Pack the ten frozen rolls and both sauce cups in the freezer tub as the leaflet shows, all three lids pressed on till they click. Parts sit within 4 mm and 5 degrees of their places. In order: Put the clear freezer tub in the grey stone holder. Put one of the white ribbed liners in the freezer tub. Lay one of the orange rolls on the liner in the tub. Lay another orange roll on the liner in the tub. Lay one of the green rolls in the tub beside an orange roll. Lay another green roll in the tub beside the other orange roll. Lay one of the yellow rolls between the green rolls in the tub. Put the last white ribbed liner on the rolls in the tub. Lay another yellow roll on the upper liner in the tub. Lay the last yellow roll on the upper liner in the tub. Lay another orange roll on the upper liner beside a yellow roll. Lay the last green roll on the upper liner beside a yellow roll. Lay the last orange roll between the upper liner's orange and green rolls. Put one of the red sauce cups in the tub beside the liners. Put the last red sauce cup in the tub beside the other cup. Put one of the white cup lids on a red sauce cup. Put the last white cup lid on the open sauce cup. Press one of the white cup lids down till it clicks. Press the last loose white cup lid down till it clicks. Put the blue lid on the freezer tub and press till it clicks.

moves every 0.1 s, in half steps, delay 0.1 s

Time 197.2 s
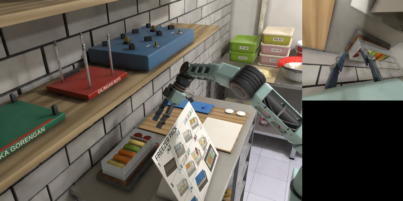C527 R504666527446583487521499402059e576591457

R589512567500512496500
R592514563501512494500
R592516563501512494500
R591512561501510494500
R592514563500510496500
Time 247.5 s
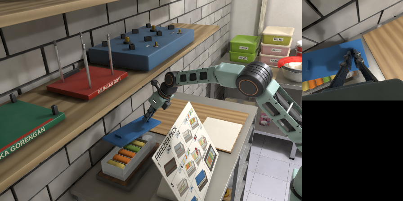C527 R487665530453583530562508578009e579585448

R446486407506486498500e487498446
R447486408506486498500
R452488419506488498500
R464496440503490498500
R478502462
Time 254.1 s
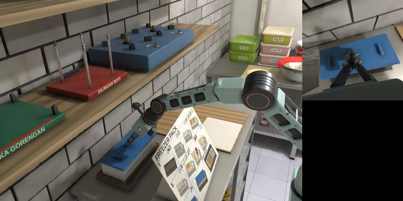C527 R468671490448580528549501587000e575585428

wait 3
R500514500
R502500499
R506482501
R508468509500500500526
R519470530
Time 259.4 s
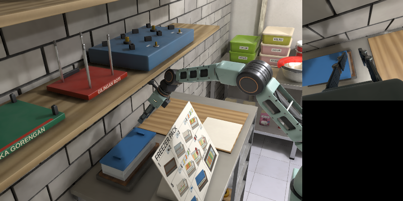C527 R486663534449582524546503589054e581585453

R569498579499498503529
R587492563
R598482540501502502500
R603476525503504501500
R602472516504506500500e552458477
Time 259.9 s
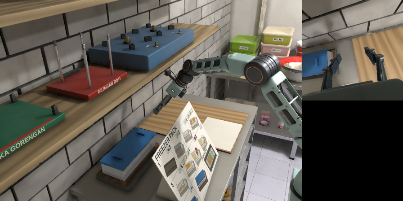C527 R508661551447582524545504589090e591583465

R595472511503506498500
R571480507
R546488506501502497500
R523496502
hold
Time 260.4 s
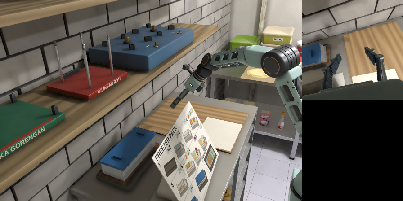C527 R528655554448581528549501587090e602574460

hold
hold
hold
hold
hold
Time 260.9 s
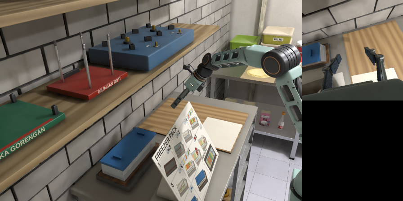C527 R528655554449581528549501587090e603574460

hold
hold
hold
hold
hold
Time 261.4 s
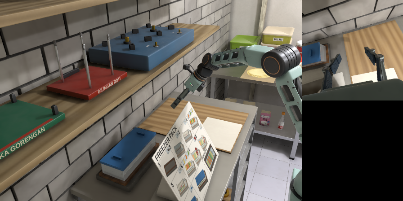C527 R528655554449581528549501587090e603574460

done
